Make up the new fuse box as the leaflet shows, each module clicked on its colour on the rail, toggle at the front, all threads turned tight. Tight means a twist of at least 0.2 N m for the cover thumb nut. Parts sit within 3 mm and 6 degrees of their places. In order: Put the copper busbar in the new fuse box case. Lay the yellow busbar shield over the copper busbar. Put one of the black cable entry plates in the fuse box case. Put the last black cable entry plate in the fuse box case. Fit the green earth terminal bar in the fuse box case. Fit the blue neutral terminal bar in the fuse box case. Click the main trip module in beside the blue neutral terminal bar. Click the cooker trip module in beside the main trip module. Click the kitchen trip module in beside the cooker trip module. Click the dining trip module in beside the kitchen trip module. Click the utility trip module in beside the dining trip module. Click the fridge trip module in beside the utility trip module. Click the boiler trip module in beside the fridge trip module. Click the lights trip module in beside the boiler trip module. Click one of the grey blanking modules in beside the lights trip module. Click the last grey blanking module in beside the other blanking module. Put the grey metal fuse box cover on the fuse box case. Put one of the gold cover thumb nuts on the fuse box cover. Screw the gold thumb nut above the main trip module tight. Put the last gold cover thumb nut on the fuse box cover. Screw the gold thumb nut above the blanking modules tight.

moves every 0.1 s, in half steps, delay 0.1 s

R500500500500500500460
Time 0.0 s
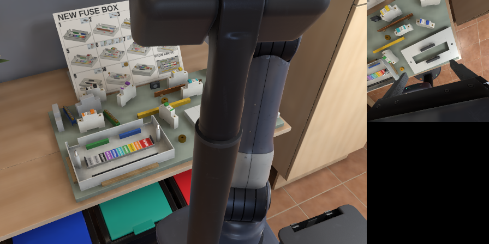C544 R542646465500600499593501536110e538571382

R486500506500510500460
R466498517500528500460
R437510530500550500460
R413530544502570501460
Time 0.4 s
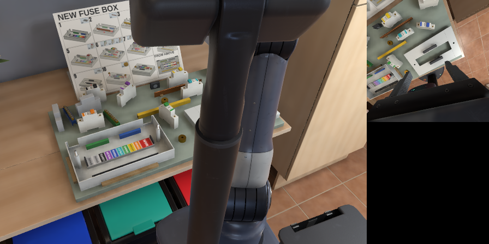C544 R537646467500600499597500522083e537571383

R398546552501582502460
R393554553501586502460
R396560551501584502460
R398564552501582502461
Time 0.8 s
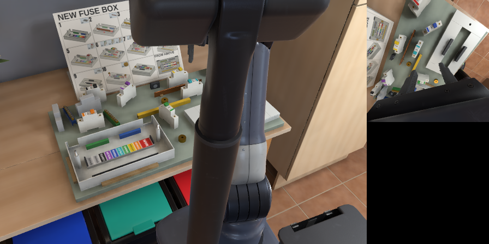C544 R515656478500600500593500462053e531576396

R403566549501580502500
R408568546502576501500
R425562537500560500500
R452550524501540502500
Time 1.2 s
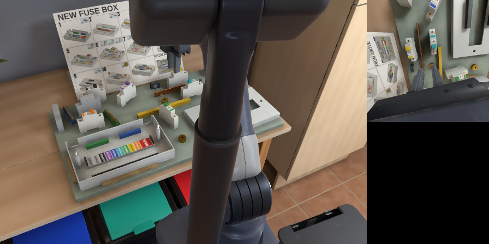C544 R496669488500600500561500421021e521585411

R476532512501522502500
hold
hold
R502498499502500501500
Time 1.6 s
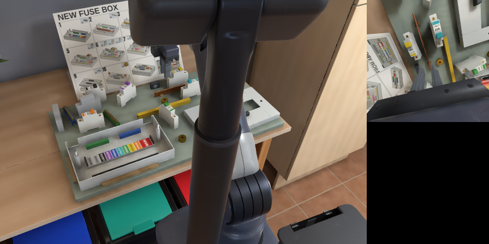C544 R489677491500600500545500411018e517590416

hold
hold
R502508499
R502522499
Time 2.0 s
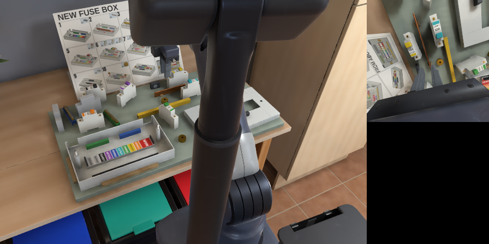C544 R489677491500600501545501411018e517589416

R502534499
R502536501
R502536499500502500500
R502538499
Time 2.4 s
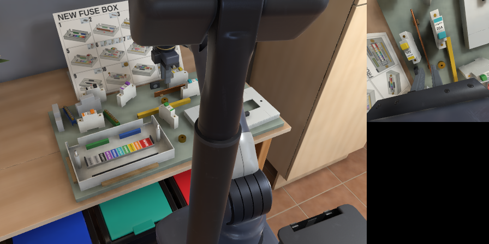C544 R490684491500600500545501411018e516591418

R502536499
R502536499498500499500
R502532499
R502526499
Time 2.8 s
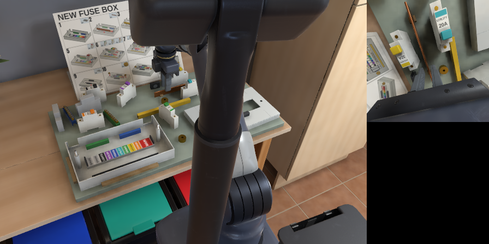C544 R490693491500600499544499410018e515594421

R501514498
hold
hold
R502498499502500501481
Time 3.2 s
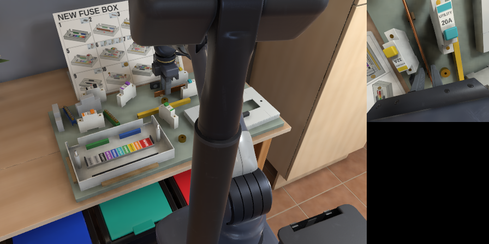C544 R490695491500600499544499410018e515595422

hold
R502498499500500500500
hold
hold
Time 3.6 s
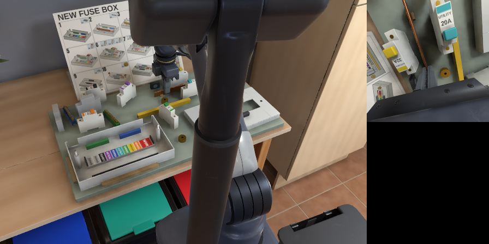C544 R490695491500600500544500410003e515595422

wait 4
R502498499
hold
hold
R501494496
R501470496
R498442491
R491416473
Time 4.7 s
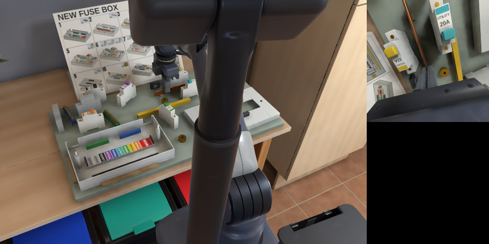C544 R490693491500600499544500410003e515594421

R482402447
R473406421
R464422402
R459438390
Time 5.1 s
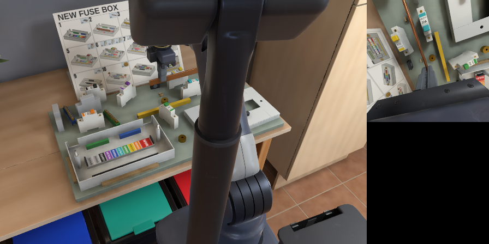C544 R486674481500600500544500410003e517584408

R456452385
R455466381
R454476379
R454488379
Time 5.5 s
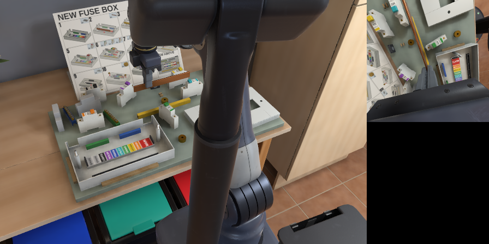C544 R476663457500600500544500410003e519575389

R454500377
R454514377
R454524379
R455540383
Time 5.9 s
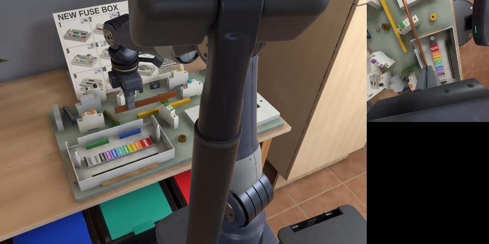C544 R466663430500600500544500410003e522571376

R458554392
R464574408
R472586425499500502500
R484578456
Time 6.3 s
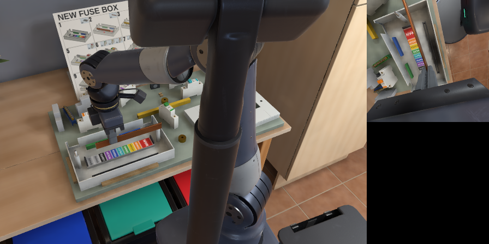C544 R457675407501600500544500410003e519571371

R495558482
R501532496
R502510499
hold
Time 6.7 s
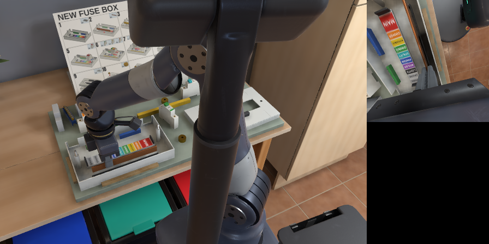C544 R454688401500600500544500410003e512573373

hold
R502508501499498498500
R504516501
R504516501
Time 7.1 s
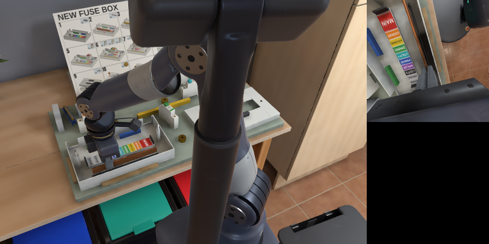C544 R454689401501600499545499411003e511573374

R502510501
R502506501
R502506501
R502512499
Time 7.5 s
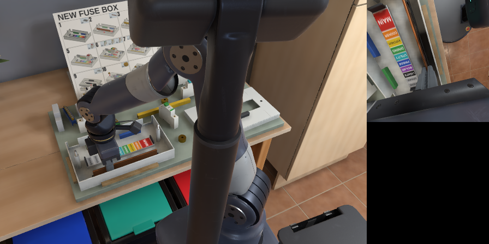C544 R454692401501600499545499411003e509574375

R502514499
R502510501
hold
hold
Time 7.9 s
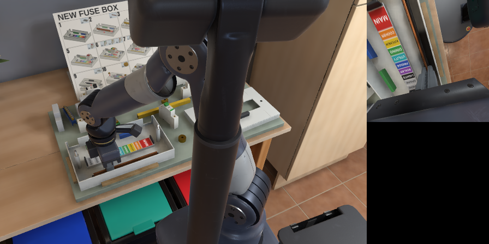C544 R455694401501600499545499411003e507575376

hold
R500500500500500500510
R500500500500500500509
R502500499
hold
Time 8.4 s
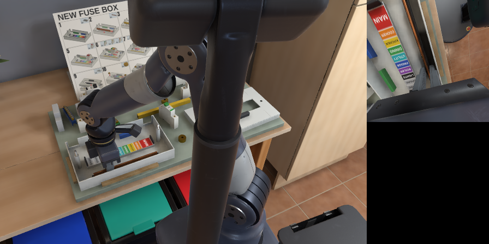C544 R454694401501600499545499411012e507575376

R502496501
R502482501
R505462504
R514444523
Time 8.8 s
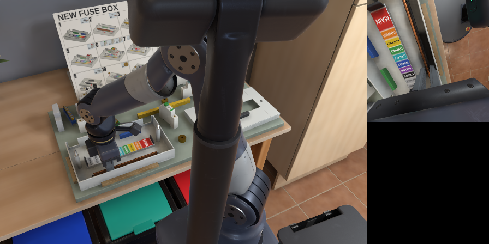C544 R454692401501600499545499411012e508574375

R526436549
R540446578
R553462598500500500507
R558472608
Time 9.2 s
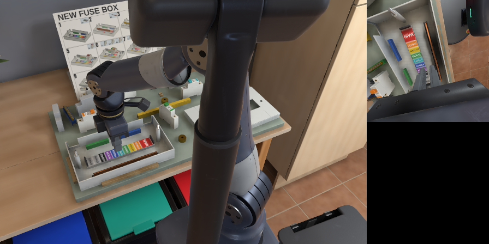C544 R461680414500600499545499411012e517572374

R556476608
R558482610502498499500
R560486611
R559488613
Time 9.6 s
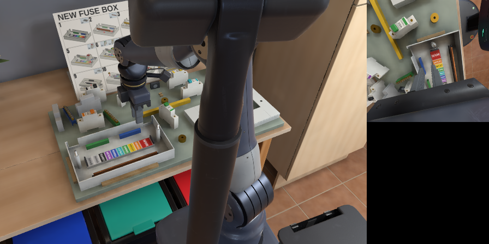C544 R473675437500600499545499411019e519572381

R556492610
R555498605
R552504600
R541510576
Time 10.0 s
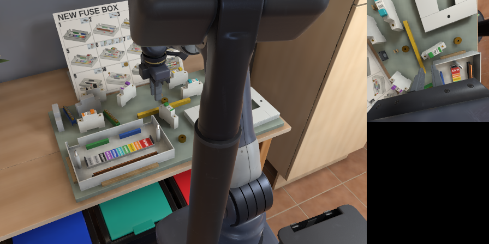C544 R485674461500600499545499411019e520576392

R526514549
R512510522
hold
hold
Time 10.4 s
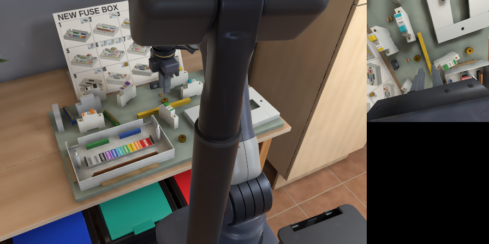C544 R490676470500600499546499411019e520579401

hold
hold
R501514498
R501528498500498500500
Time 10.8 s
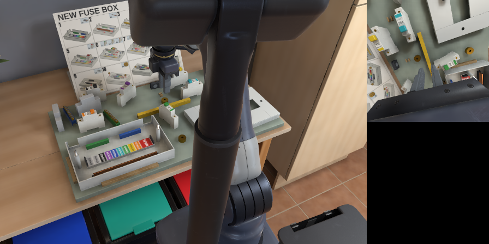C544 R490676470500600500546499411019e520579401

R501534498
R500534500
R500538500
R501542498
